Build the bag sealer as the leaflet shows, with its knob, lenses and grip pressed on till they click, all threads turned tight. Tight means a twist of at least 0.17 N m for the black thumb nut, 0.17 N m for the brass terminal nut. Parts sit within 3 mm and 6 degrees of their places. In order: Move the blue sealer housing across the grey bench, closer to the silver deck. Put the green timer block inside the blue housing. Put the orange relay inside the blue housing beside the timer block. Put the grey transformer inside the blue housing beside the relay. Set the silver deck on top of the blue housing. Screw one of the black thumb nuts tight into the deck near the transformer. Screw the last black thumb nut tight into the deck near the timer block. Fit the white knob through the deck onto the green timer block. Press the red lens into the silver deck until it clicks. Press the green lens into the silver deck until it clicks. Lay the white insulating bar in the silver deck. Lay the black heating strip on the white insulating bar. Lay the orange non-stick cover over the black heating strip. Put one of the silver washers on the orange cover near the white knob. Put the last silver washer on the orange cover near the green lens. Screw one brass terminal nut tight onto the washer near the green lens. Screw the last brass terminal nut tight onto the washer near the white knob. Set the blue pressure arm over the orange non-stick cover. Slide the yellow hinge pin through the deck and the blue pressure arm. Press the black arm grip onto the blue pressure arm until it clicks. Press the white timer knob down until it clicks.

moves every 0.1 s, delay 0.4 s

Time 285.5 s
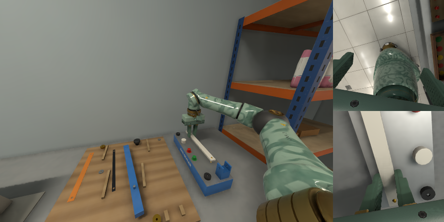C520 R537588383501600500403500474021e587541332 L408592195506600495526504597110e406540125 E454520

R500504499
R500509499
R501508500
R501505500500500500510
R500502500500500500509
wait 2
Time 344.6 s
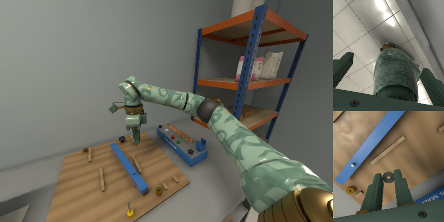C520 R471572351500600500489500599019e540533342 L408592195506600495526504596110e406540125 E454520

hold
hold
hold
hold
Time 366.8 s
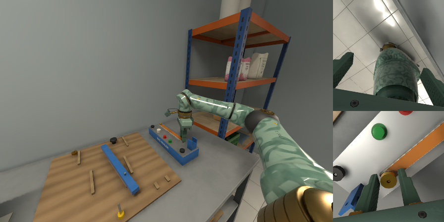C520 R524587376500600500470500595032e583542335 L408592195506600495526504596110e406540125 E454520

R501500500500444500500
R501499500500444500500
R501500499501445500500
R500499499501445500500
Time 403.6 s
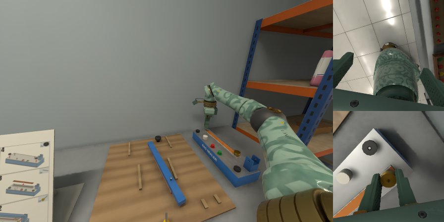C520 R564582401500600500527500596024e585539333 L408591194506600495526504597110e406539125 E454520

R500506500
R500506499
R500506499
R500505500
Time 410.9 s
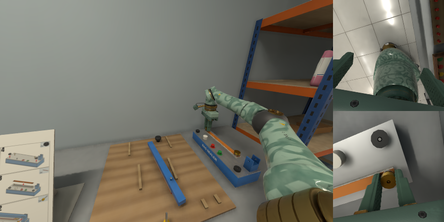C520 R566587401500600500508500600023e587541333 L408591194506600495526504597110e407539125 E454520

R500500499499552501500
R500500499499533500500
hold
R500500499500502501500
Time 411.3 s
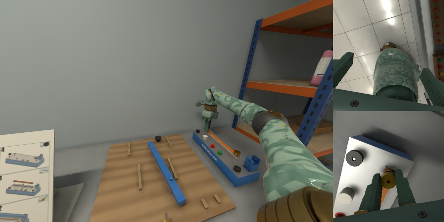C520 R566587401500600500579499561023e587542333 L408591194506600495526504596110e406539125 E454520

hold
hold
R500500499499499500510
R500500499499499500509
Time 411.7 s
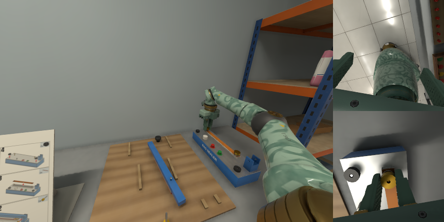C520 R566587401501600500594499535023e587543333 L408591194506600495526504596110e406539125 E454520

R500499500500496500500
R500499500501477500500
R500499500501456500500e502496500
R501500499500446500500
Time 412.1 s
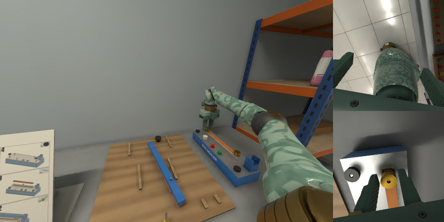C520 R566587401501600500594500535032e587542333 L408591194506600495526504596110e407539125 E454520

R500499499500445500500
R500500500500444500500
R500499500501444500500
R501499500501444500500
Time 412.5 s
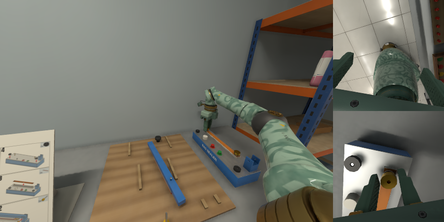C520 R565588401500600500562500579031e587542333 L408592195506600495526503596110e406539125 E454520

R501499500500445500500
R500499500500445499500
R500500499501444500500
R501500499501444500500
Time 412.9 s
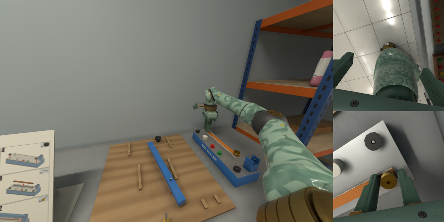C520 R566588401500600500483500598031e587542333 L408592195506600495526504596110e406539125 E454520

R501499500501445500500
R500499500500444500500e500495500
R500499500500444500500
R500499500501445500500
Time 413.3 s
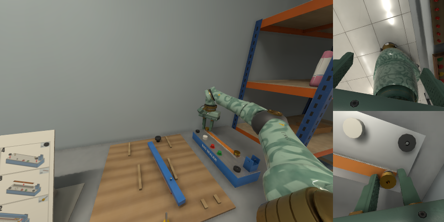C520 R566588401500600500415500553031e587542333 L408592195506600495526504596110e406539125 E454520

R500500499501445500500
R501500499501444499500
R501499500501444499500
R500499500500444500500
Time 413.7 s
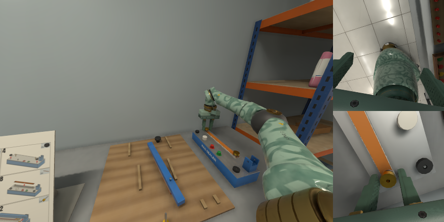C520 R565588401500600500404500473031e586541333 L408593195506600495526504596110e406540125 E454520

R500499500500445500500
R501499500500445500500
R501499499500448500500
R500500499500467500500
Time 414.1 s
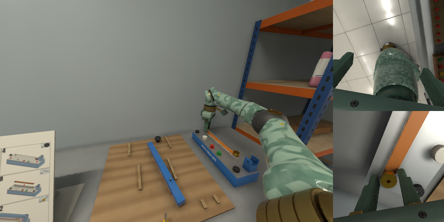C520 R565588401500600500456500410031e587541333 L408592195506600495526504596110e406540125 E454520

hold
hold
R500499500500500500469
hold
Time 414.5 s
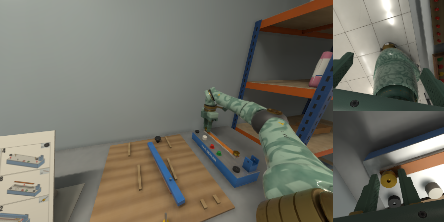C520 R565588401500600500523500403031e587541333 L408592195506600495526504596110e406540125 E454520

hold
hold
R501499500500504500500
R501499500500523500500
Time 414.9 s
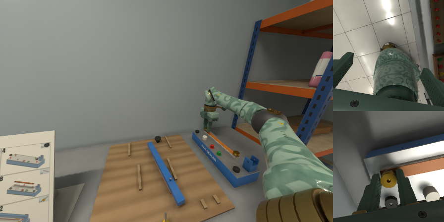C520 R565588401500600500525500403023e586541333 L408592195506600495526504596110e406540125 E454520

R501499500500544500500e500498500 Le501500500
R500499500500554500500
R500499500500556500500
R500499500500556500500
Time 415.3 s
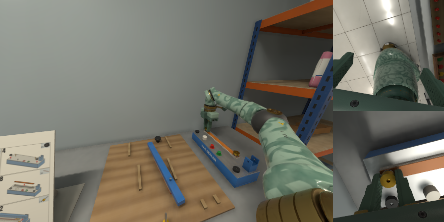C520 R565588401500600500511500401023e587541333 L408592195506600495526504596110e406540125 E454520

R500499500500556501500
R500499499500555501500
R500499499499555501500
R500500499499555501500
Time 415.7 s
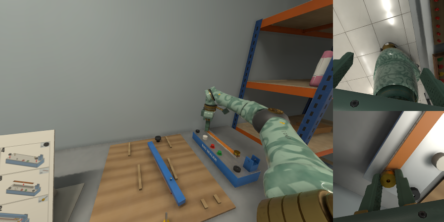C520 R565588401500600500434500425023e587540332 L408592195506600495526504597110e406539125 E454520

R500500499499556501500
R500500499500556501500
R500500499500555501500e500498500 Le501500500
R500500499499555501500
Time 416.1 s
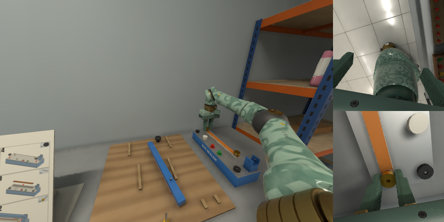C520 R566588401501600500400501497023e587541333 L408592195506600495526504596110e406539125 E454520

R500500499499556501500
R499500499500556501500
R499500499500555501500
R499500499499555501500
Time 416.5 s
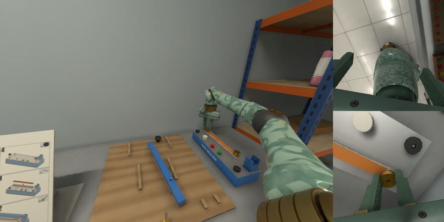C520 R566587401500600500431500572023e587541332 L408591195506600495526504596110e406539125 E454520

R499500500499556501500
R499500500499556501500
R499500500499555500500
R499500500499555500500
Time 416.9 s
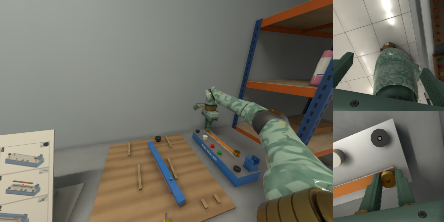C520 R566587401500600500507500600023e587542332 L408591194506600495526504597110e406539125 E454520

R499500500500552501500
R499500500500532501500
R499500500500512501500
hold
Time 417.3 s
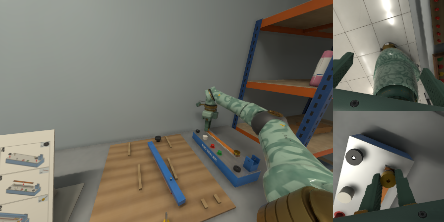C520 R566587401501600500579500561022e587542333 L408591195506600495526504596110e406539125 E454520

hold
R499500500500499501510
R499500500500499501509
hold
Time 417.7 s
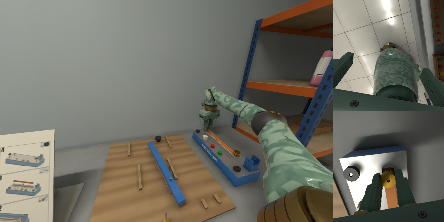C520 R566587401501600500594499535022e587543333 L408591195506600495526504596110e406539125 E454520

hold
R501499500500496500500
R501499500500477500500
R500499500501456500500
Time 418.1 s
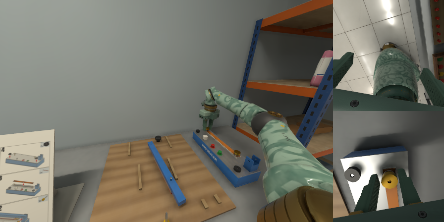C520 R565587401500600500593500536031e587543333 L408591194506600495526504596110e407539125 E454520

R500499499501446500500
R501499499500444499500
R501500500500444499500
R500500500501445500500
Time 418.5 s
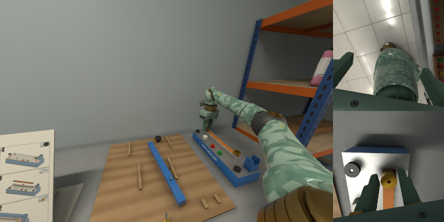C520 R566587401500600500576500565031e587543333 L408591194506600495526504596110e407539125 E454520

R500499500501445500500
R501499500500444500500
R500499500500444500500
R500499499501444500500
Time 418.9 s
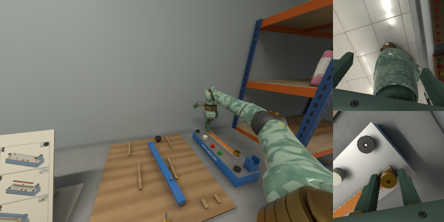C520 R566587401500600500503500600031e587542333 L408591194506600495526504596110e407539125 E454520

R500499499501445500500
R501500500501445500500
R500500500501444500500e501496500
R500499499500444499500
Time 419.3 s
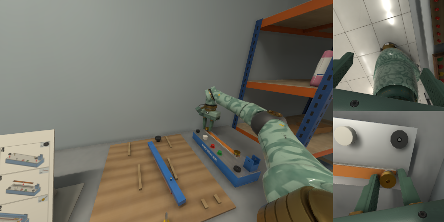C520 R566587401500600500427500569031e587542333 L408591194506600495526504596110e407539125 E454520

R500498499501444499500
R501500500500445500500
R501500500500445500500
R500499500501444500500 L500499500
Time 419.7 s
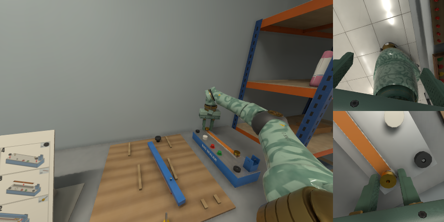C520 R565588401500600500400500492031e586542333 L408592195506600495526504596110e406539125 E454520

R500499500501444500500
R500499500500444500500
R500500499500445500500
R501500499500449500500
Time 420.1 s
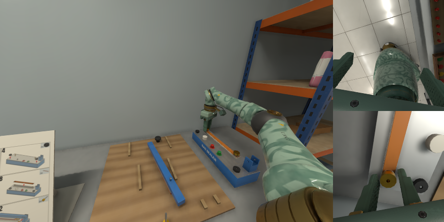C520 R565588401500600500439500421031e587542333 L408592195506600495526504596110e406539125 E454520

R501499500500468500500
R500499500500488500500
hold
R501500499500500500469
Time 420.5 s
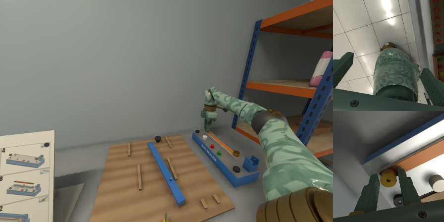C520 R565588401500600500515500401031e587542333 L408592195506600495526504596110e406539125 E454520

hold
hold
hold
R500499500500504500500
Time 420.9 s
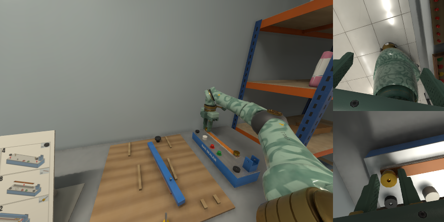C520 R565588401500600500526500403029e587541333 L408592195506600495526504596110e406539125 E454520

R500499500500524500500
R500499500500544500500
R500499500500553500500e500498500 Le501500500
R500499500500555500500
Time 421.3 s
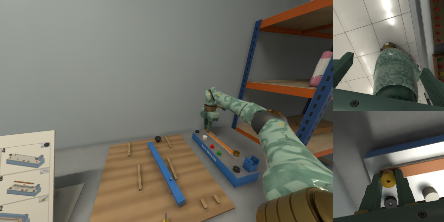C520 R565588401500600500524500403022e587541333 L408592195506600495526504596110e406539125 E454520

R500499500499556500500
R500499500499556501500
R500499500500556501500
R500499500500556500500
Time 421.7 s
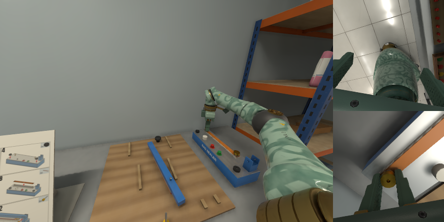C520 R566587401500600500453500412022e587541332 L408592195506600495526504597110e406539125 E454520

R500499500500555501500
R500500500500555501500
R500500500499556501500
R500500500499556501500
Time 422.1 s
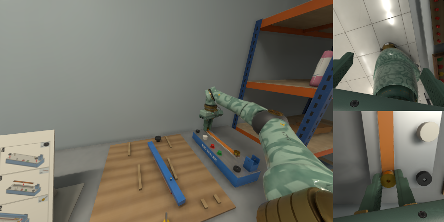C520 R566587401501600500403501477022e587542333 L408592195506600495526504596110e406539125 E454520

R500500500500556501500
R500500500500556500500e502498500
R500500500500556501500
R500500500500556501500
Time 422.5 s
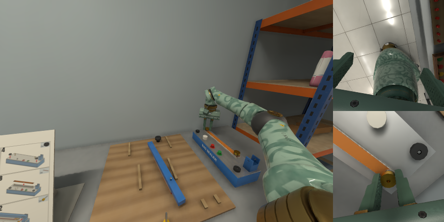C520 R566587401500600500417500556022e587542333 L408592195506600495526504596110e406539125 E454520

R500500500500555500500
R499500500499555501500
R499500500499556501500
R499500500499556500500
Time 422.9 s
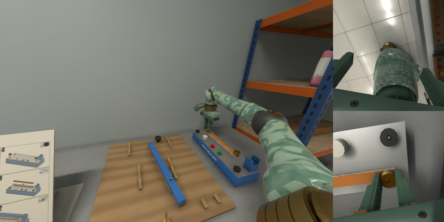C520 R566587401500600500487500599022e587542333 L408591195506600495526503596110e406539125 E454520

R500500500499555500500
R500500500500551501500
R500500500500533501500
hold
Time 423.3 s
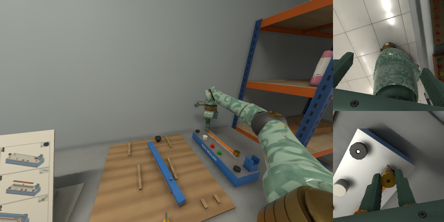C520 R566587401501600500565500576022e587543333 L408591195506600495526504596110e406539125 E454520

hold
hold
R499500500500500501510
R499500500500500501509
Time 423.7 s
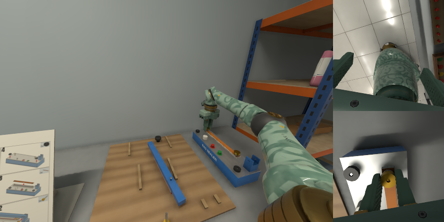C520 R566587401501600500593499536022e587543333 L408591195506600495526503596110e406539125 E454520

hold
R500499499500500500500
R501499499500488500500
R501499500500465500500
R500499500500450500500
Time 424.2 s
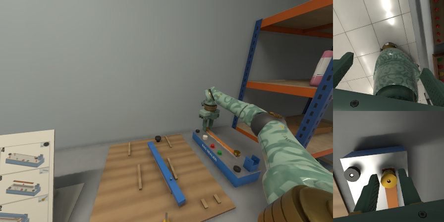C520 R566587401500600500593500536031e587543333 L408591195506600495526504596110e406539125 E454520

R500499500501445500500e502496500
R501500499501445500500
R501500499501445500500
R500500500500445499500
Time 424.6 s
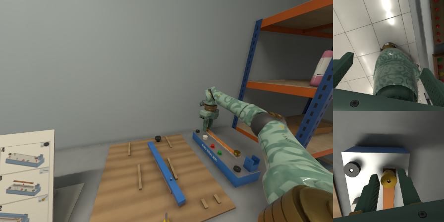C520 R566587401500600500576500565031e586543333 L408591195506600495526504596110e406539125 E454520

R500499500500444499500
R500499500501444500500
R501499500501445500500
R501499499500445500500
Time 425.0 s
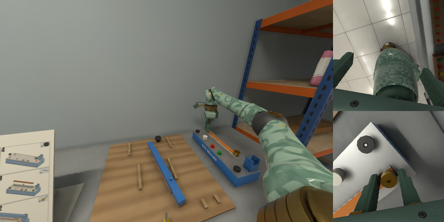C520 R566587401500600500504500600031e587542333 L408591195506600495526504596110e406539125 E454520

R500499499500445500500
R500499500501445500500
R500499500501444500500
R500500500500445500500e501496500
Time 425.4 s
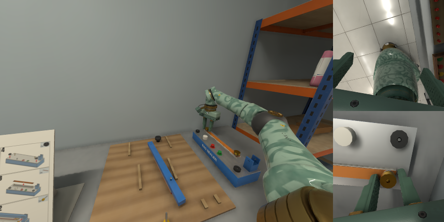C520 R566587401500600500428500570031e587542333 L408591195506600495526504596110e406539125 E454520

R500500500500445500500
R501499500501444500500
R501499499501445500500
R501499499501445500500
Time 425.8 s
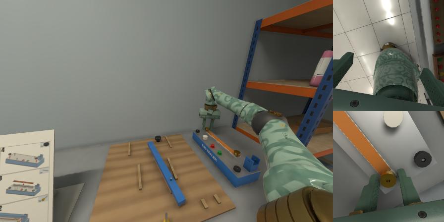C520 R566587401500600500400500494031e587541333 L408591195506600495526504596110e406539125 E454520

R500499500500445499500
R500500500500445499500
R500500500500444500500
R501499499500457500500
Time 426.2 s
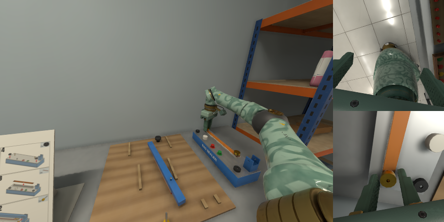C520 R566587401500600500437500422031e587541332 L408592195506600495526504596110e406539125 E454520

R501499499500479500500
hold
hold
R500500500500501500469
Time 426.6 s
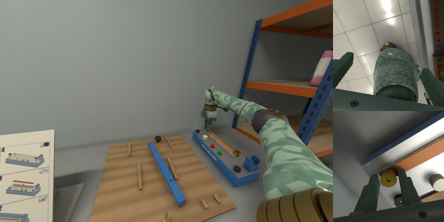C520 R566587401500600500514500401031e587541333 L408592195506600495526504596110e406539125 E454520

hold
R500499500
hold
R500499500500512500500
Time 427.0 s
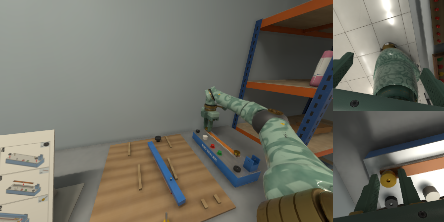C520 R566587401500600500524500403031e587541333 L408592195506600495526504596110e406539125 E454520

R500499500500534500500
R500499500500550500500
R500499500500555501500e502499499
R500499500500556501500
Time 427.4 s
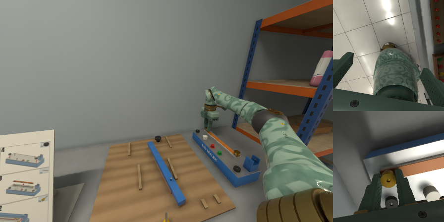C520 R566587401500600500521499402023e587541333 L408592195506600495526504596110e406539125 E454520

R500499500500556500500
R500499500500556500500
R500499500499556500500
R500499499499556501500
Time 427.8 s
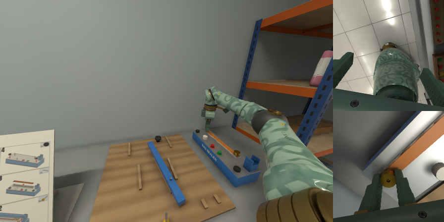C520 R565588401500600500451500413023e587541333 L408592195506600495526504596110e406539125 E454520

R500499500500556501500
R500499499500555501500
R500499500500555501500
R500499499500556501500
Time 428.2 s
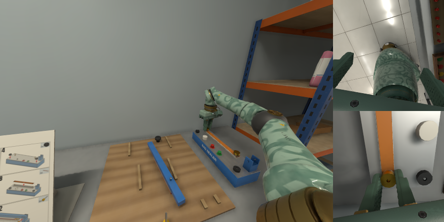C520 R566588401501600500402500479023e587542333 L408592195506600495526504596110e406539125 E454520

R500499500500556501500
R499499500500556501500e500498500 Le501500500
R499499500500556501500
R499499500499556501500
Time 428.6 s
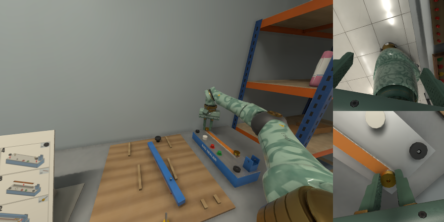C520 R566588401501600500419500558023e587543333 L408592195506600495526504596110e406539125 E454520

R500499499499555501500
R500499500500555500500
R499499500499556500500
R499500500499556501500
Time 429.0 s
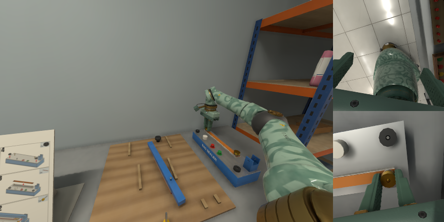C520 R566587401501600500489500599023e587542333 L408591195506600495526504596110e406538125 E454520

R499500500500556501500
R500500500500543501500
R500499500500521501500
hold
